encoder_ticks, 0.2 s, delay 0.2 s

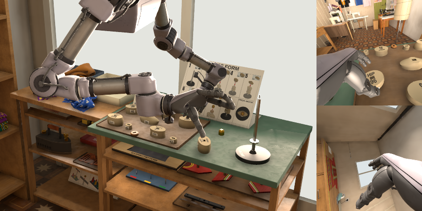R joints -40 14 138 97 17 -132, 381 -298 401, 79 -52 -32, 58 49 65, 96, tips 15 -12 123, 26 105 124, 5 106 125, -16 106 122, -40 102 103. L joints -8 35 65 69 -96 -104, 145 456 88, -44 0 -90, 1 100 0, 76, tips 15 -1 124, 25 -92 126, 5 -92 125, -11 -40 66, -27 -37 60. Torso joints 711. Base. Camera 526 -1414 896, -26 89 -38, 96 28 2
1592,2209,3620,3150,2245,543,96,15,-12,123,26,105,124,5,106,125,-16,106,122,-40,102,103,1953,2447,2785,2833,954,866,76,15,-1,124,25,-92,126,5,-92,125,-11,-40,66,-27,-37,60,711,0,0,2048

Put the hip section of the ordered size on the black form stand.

1593,2210,3620,3150,2245,544,96,15,-12,123,26,105,124,5,106,125,-16,106,122,-40,102,103,1969,2434,2755,2813,960,848,76,15,-2,124,25,-93,125,5,-92,125,-11,-40,66,-27,-37,60,711,0,0,2048
